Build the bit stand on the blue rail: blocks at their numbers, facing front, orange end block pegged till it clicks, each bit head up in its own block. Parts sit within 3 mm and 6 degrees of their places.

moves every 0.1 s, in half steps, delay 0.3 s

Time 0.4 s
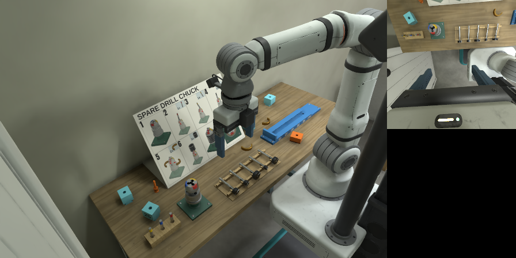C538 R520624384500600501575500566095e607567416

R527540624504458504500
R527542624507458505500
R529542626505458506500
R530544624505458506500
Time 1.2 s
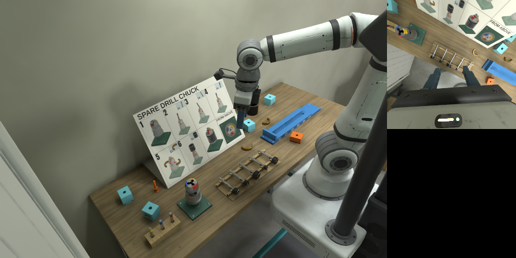C538 R531640431492600502528500596056e626568414

R530550622501460507500
R529552620502462509500
R528554619501462507500
R525556619501462507500
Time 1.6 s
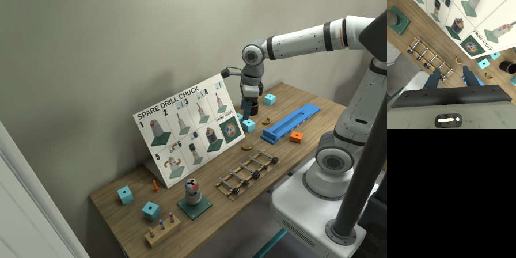C538 R538650455487599500500500600056e623568408

R516560618501462507500
R506566616500462506500
R494570609500464503500
R482572601500466500500
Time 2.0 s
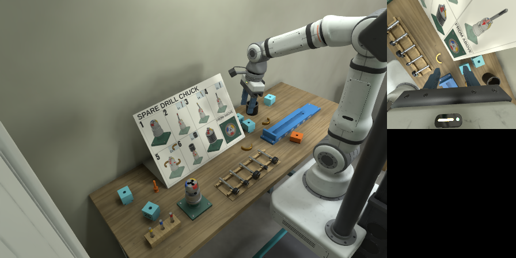C538 R543662482482598494470500595056e607567418

R477562578500472500500
R479546554500480500500
R486526529501488501500
hold
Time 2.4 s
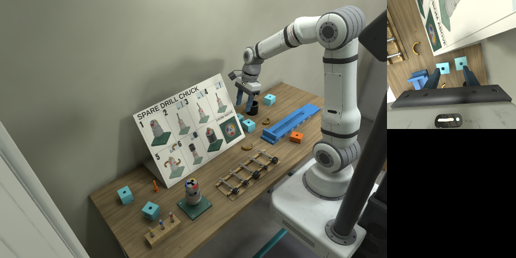C538 R542674500482598489450501587056e597569435

hold
R500498500
hold
R499504501
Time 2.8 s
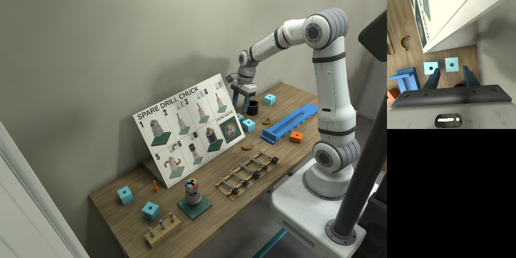C538 R539679505482598488444500583056e591572445

R497512500
R496526498
R494538500
R493544498
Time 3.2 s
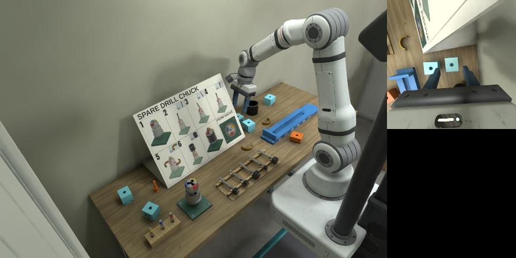C538 R539680505482598488444500583056e591572445

R493542498
R494532497
R497522497501502499460
R497512497501500499460
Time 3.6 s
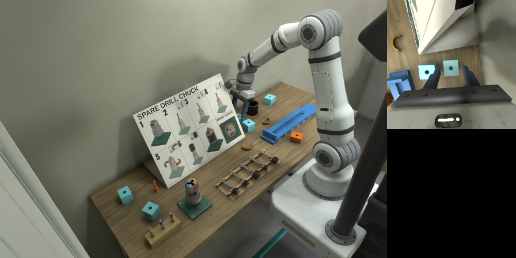C538 R538687505483598488444500583056e589574448

R499506499500500500460
R500502500500500500460
R500500500500500500460
R500500500500500500490
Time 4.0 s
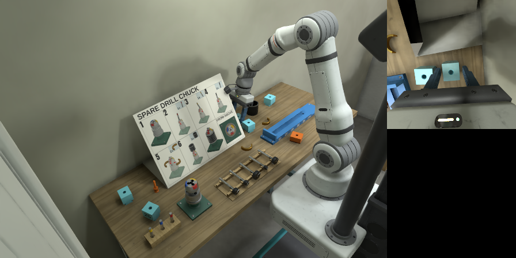C538 R537692505483598489444500583049e587575450

R500500500500500500490
R500500500500500500490
hold
hold
R501498501
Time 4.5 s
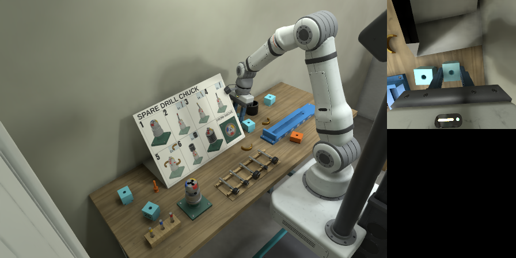C538 R537692505483598489444500583039e586575451

R504486502
R511468503
R534442507499502501500
R559426511497502503500
R590428509497500503500
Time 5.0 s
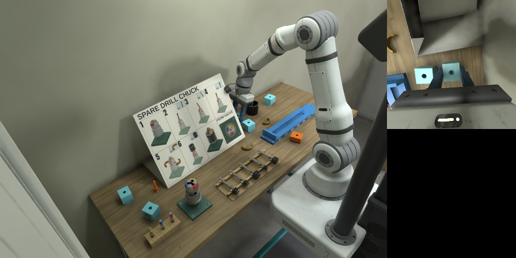C538 R538689505483598489444500583039e588575449

R613444505497496503500
R629466507
R635482511500496500500
R638496517500494497500
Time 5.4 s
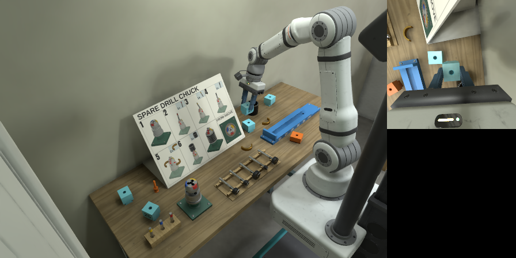C538 R555676507481597487444500583039e598570441

R639504521500494497500
R640510529500494497500
R642512530502494496500
R640516531502494496500
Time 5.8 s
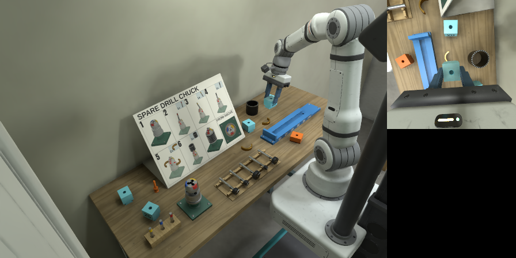C538 R578673509481597486442500581039e604569438

R635522528502494496500
R619532526502494496500
R598538521
R562538514503498497500
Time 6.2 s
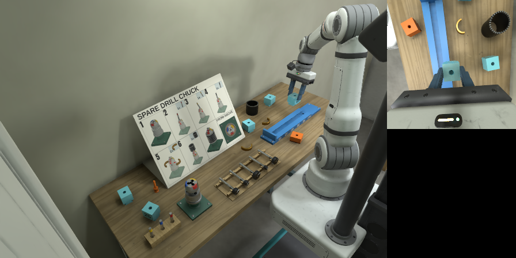C538 R610676515482597486438500579039e612571444

R532530508
R510516502
hold
R500502500
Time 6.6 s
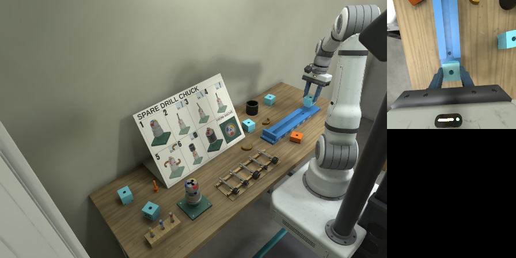C538 R624683518483598487437500578039e616573450

hold
hold
hold
R500504500
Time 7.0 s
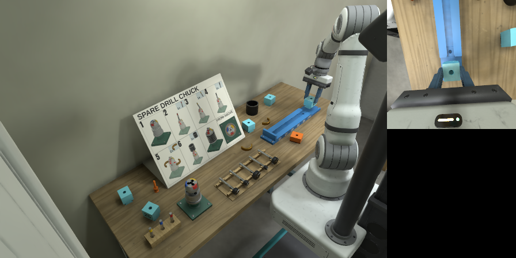C538 R624684518484598487437500578039e617573451

R499508499
R497516497
R493520495
R489520491
R484514485
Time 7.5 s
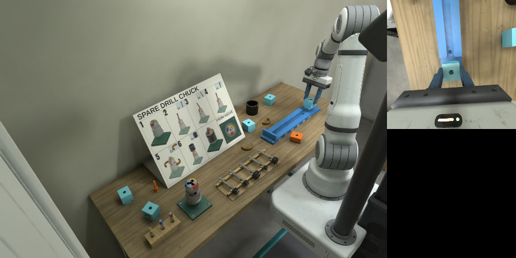C538 R624685518484598487437500577039e617574452

R474508478
R467502473
R462502470
R466502472
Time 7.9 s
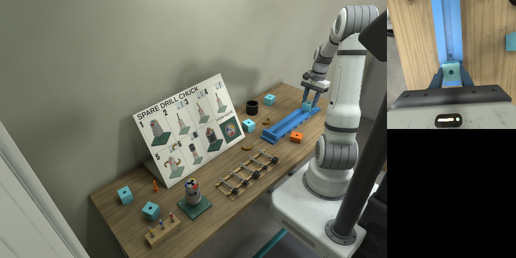C538 R622689516484598487437500577039e616574452

R471502478
R481504485500500500510
R490504493
hold
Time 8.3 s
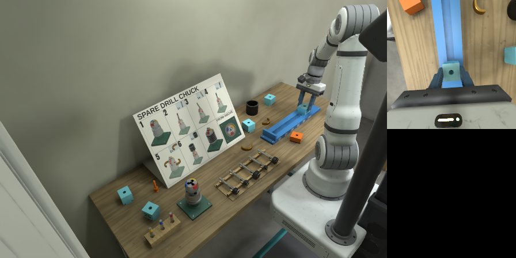C538 R615689510484598487437500577039e613572448

hold
hold
R500498500
hold
hold
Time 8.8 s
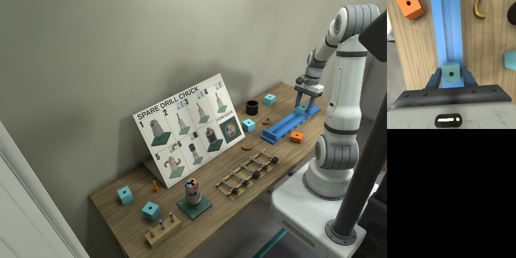C538 R613689509484598487437500577049e613571446

hold
R499488501
R493474498500500500517
R473458492
R447452484500504500500
R413460477499506501500
R387474471499508501500
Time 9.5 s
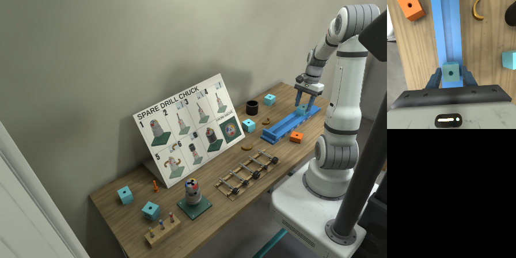C538 R612687509484598487437500577050e612571444

R374488469499508501500
R368496466500510500500
R368502466499510501500
R368506466500510503500
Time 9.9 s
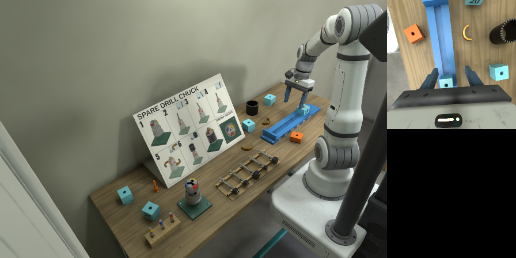C538 R597679505484598488439500580066e608569436

R373510468500510503500
R384512468500508503500
R410510476499506501500
R440508485499504501500
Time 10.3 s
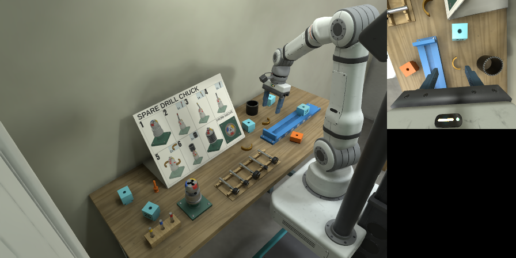C538 R570679499483598489445500583066e603568432

R469504493
hold
hold
hold
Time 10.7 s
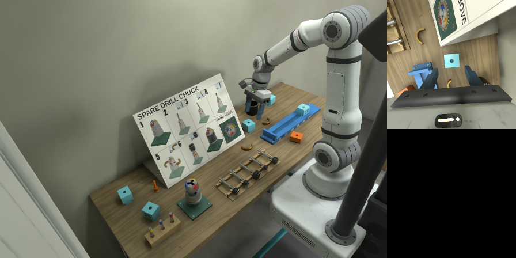C538 R551681493483598489449501586066e598569434

R499508499
R494516497
R489530494500502500500
R486540494
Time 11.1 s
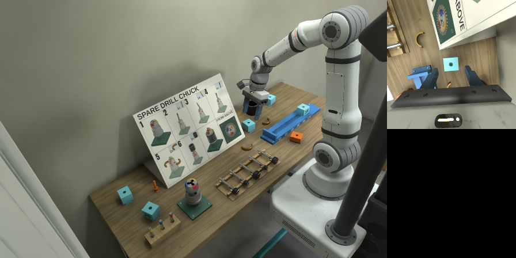C538 R550681493482598489449500586066e598569434

R486548494
R489546494
R493532495
R497518497501500501460
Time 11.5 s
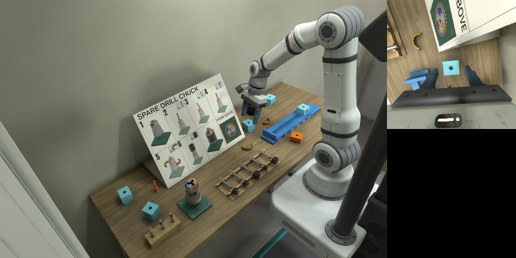C538 R548686492482598489450500586066e596570437

R499508499501500501460
R500504500500500500460
R500500500500500500460
R500500500500500500460
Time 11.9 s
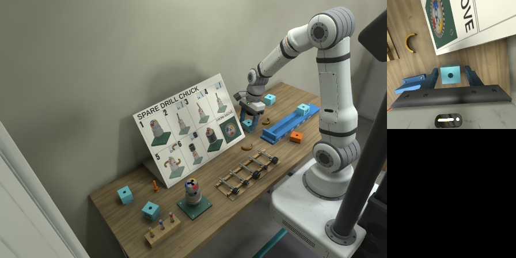C538 R547694491482598490450500586066e593571441

R500500500500500500460
R500500500500500500490
R500500500500500500490
R500500500500500500490
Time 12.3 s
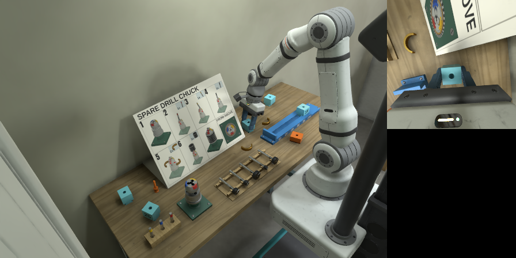C538 R547694491482598490450500586043e593571441

hold
hold
R504488502500502500500
R511474503500506500500
R532454511500516500500
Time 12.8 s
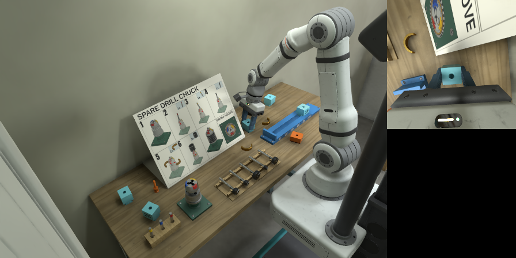C538 R547694491482598490450500586043e593571441

R556442522500526500500
R585444533500540500500
R606454541500552500500
R617466545499558499500
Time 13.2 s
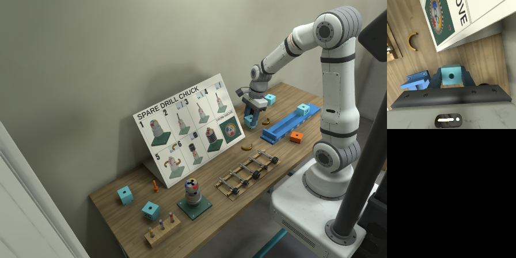C538 R553686494481598491459500591043e598569436

R621474546500558497500
R623480548500560497500
R625482548501560499500
R625484548500560500500
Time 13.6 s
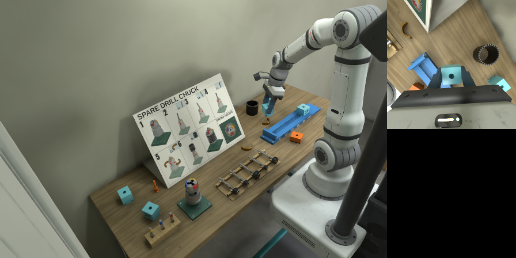C538 R572679501479598498491500600043e604568430

R625488548499560499500
R625494551499562499500
R625502551500562497500
R617514545501558499500
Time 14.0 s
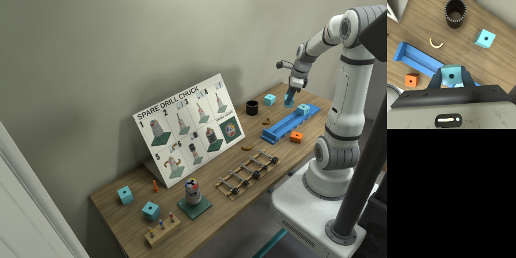C538 R597675510479598507532500595043e608567428

R602526537501550499500
R567544523500538497500
R535556509500524497500
R508552500
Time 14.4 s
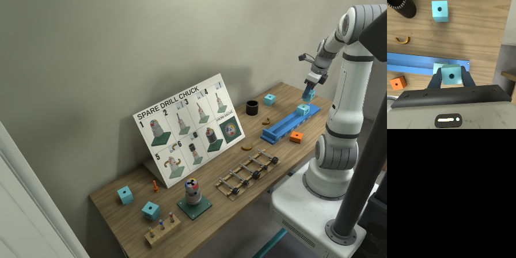C538 R621676519484598514567501574043e612568434

R497538497
R496520498500500500500
hold
hold
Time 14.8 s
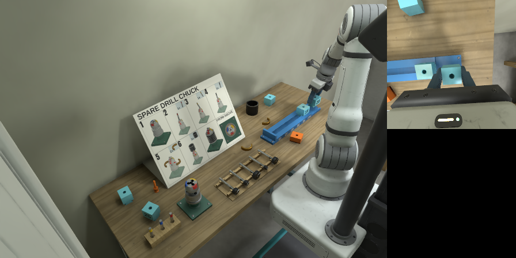C538 R628686521487598516578500563043e616570441

hold
R499502501
R497506503
R493514504
R490518504
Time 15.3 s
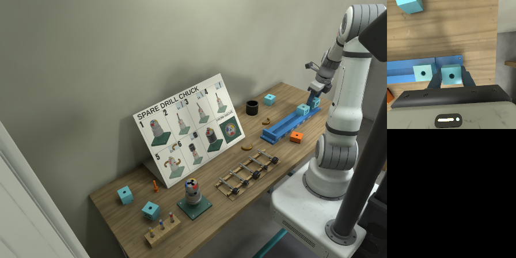C538 R627688521487598516578500563043e616571443

R485516498
R481510491
R474506483
R470506479
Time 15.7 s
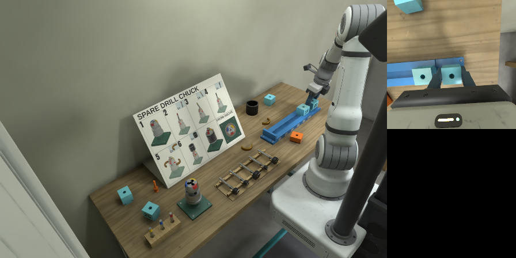C538 R626691522487598516578500563043e616571445

R467506473
R464506470
R460506469
R462506470
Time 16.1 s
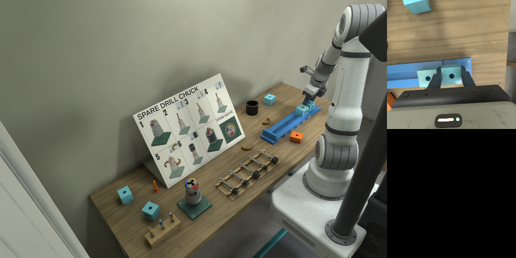C538 R620691518487598516578499563043e614570441

R468506477
R478506485499500501510
R488506492
hold
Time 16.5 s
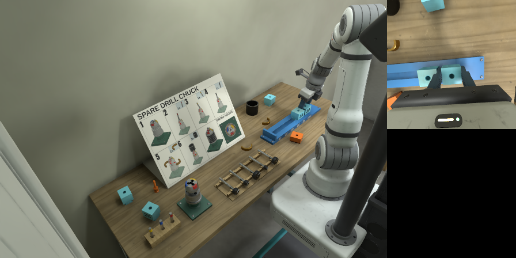C538 R614691513487598516578500563043e612569437

hold
hold
hold
R500486500
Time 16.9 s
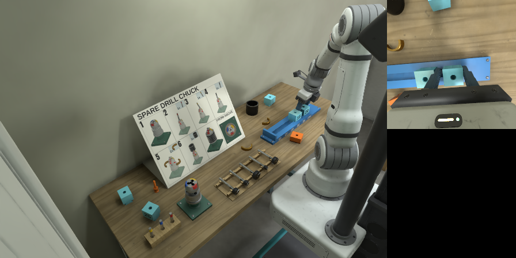C538 R612692511487598516578500563053e611569436

R500470500500502500513
R497448506499514499500
R493438510497528497500
R484446518494548497500
R479464522492564497500
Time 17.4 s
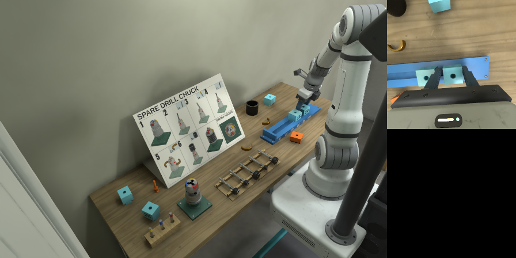C538 R612689511487598516578500563053e611568434

R476482527490576498500
R475492529490580498500
R473500527489582500500
R472502526489582502500
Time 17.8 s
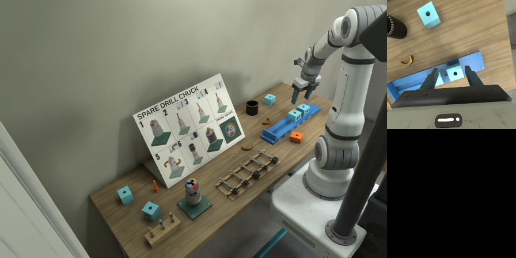C538 R609678515495599515595500530066e609568430

R472504526490582504500
R469502526490580504500
R471502527490580507500
R469504528491580508500
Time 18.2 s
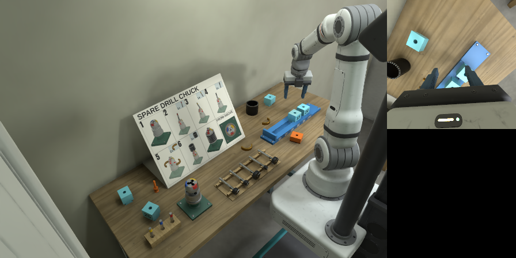C538 R604678520502600509598500481066e607569437

R469506528493582510500
R468506527494582511500
R468506527495580510500
R469506528497580511500
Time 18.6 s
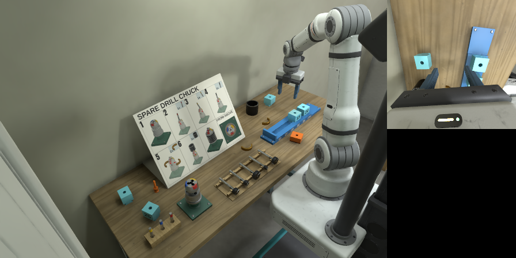C538 R598679526501600501572500431066e606571446

R466508531498580513500
R467508533501582513500
R469508531502580511500
R469508531502580511500
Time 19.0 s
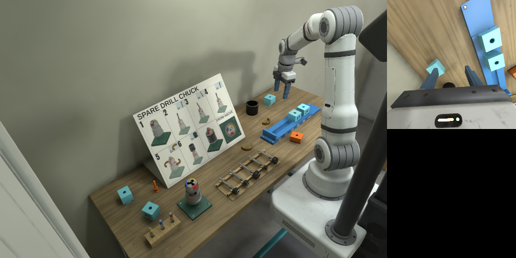C538 R591680531494600498524500403066e604574453

R472508531504578510500
R475508529504572510500
R481506520504556507500
R487504515504538504500
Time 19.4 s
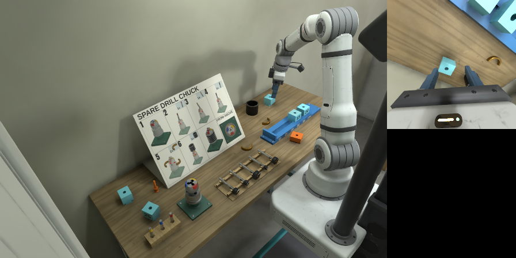C538 R584682539486599506461500408066e603575457

R494502508503520503500
hold
hold
hold
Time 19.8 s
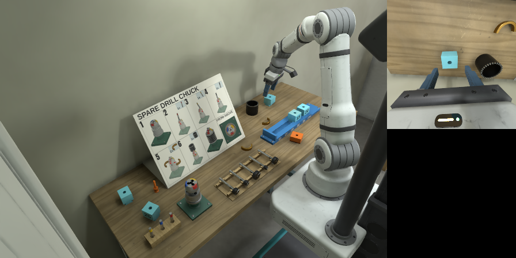C538 R581683543485598513432500426066e602576457

hold
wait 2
R492492486500492500496
R480482467499482501500
R460466436497466503500
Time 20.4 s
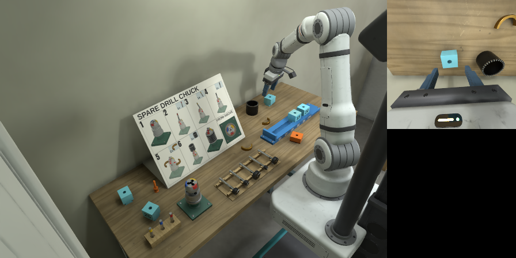C538 R581683543485598514430500428066e602576457

R443454414496454501500
R429446402493444498500
R424442399492440497500
R425442398490438495500
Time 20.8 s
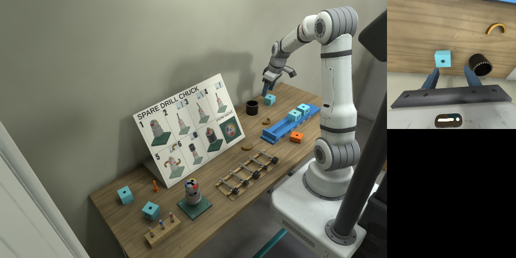C538 R577680537483598511439498421062e602573452

R425442395490438493500
R427442394492438491500
R428444395492438491500
R428446395495438491500
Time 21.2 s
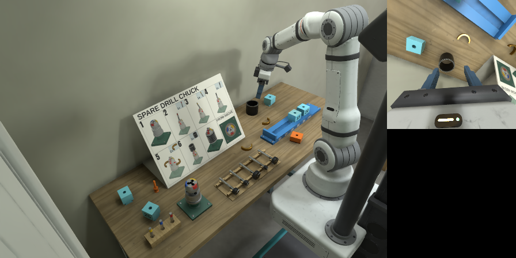C538 R562669517482598500475495403062e601569438

R425450398498438491500
R419458400498438491500
R413472403498438491500
R408490406499436493500
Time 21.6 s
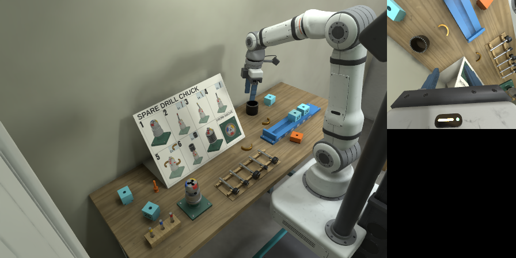C538 R545656493493599489523491403062e601568427

R405506405503436494500
R406518404504438496500
R408526403503438497500
R411530400501438499500
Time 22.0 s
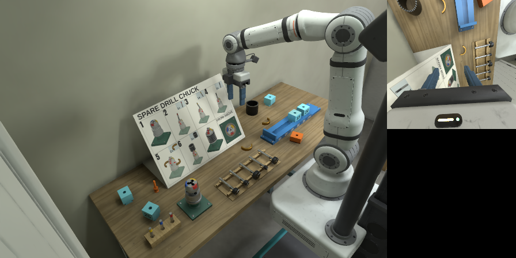C538 R530652476503599488557488419062e597568425

R412532399503438500500
R412532399503438503500
R412534399503438503500
R411534397501438504500
